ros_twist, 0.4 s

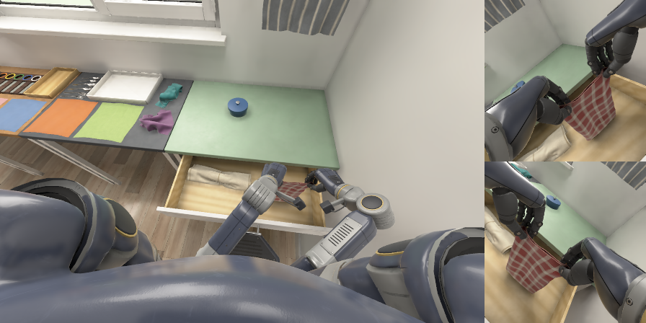R 361 -224 920, 15 19 -97, 94 28 20, 0, tips 17 44 122, 22 56 125, 4 53 124, -12 50 122, -28 52 109. L 361 -105 921, 14 -19 -97, -94 28 -19, 0, tips 15 -42 123, 21 -56 125, 4 -56 125, -12 -50 122, -27 -52 110. Base. Head 7 60. Camera 98 7 1506, 49 6 -87, 12 -99 0

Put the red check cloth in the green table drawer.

right_twist: {linear: {x: -0.073, y: 0.001, z: -0.077}, angular: {x: 0.00, y: 0.08, z: -0.01}}
right_gripper: {position: 0.000}
right_thumb: {thumb_x: 0.000, thumb_y: 0.000, thumb_z: 0.000}
right_index: {index_x: 0.000, index_y: 0.000, index_z: 0.000}
right_middle: {middle_x: 0.000, middle_y: 0.000, middle_z: 0.000}
right_ring: {ring_x: 0.000, ring_y: 0.000, ring_z: 0.000}
right_little: {little_x: 0.000, little_y: 0.000, little_z: 0.000}
left_twist: {linear: {x: -0.075, y: 0.002, z: -0.079}, angular: {x: -0.01, y: 0.06, z: 0.00}}
left_gripper: {position: 0.000}
left_thumb: {thumb_x: 0.000, thumb_y: 0.000, thumb_z: 0.000}
left_index: {index_x: 0.000, index_y: 0.000, index_z: 0.000}
left_middle: {middle_x: 0.000, middle_y: 0.000, middle_z: 0.000}
left_ring: {ring_x: 0.000, ring_y: 0.000, ring_z: 0.000}
left_little: {little_x: 0.000, little_y: 0.000, little_z: 0.000}
cmd_vel: {linear: {x: 0.000, y: 0.000}, angular: {z: 0.000}}
head: {pan: 0.00, tilt: 0.00}
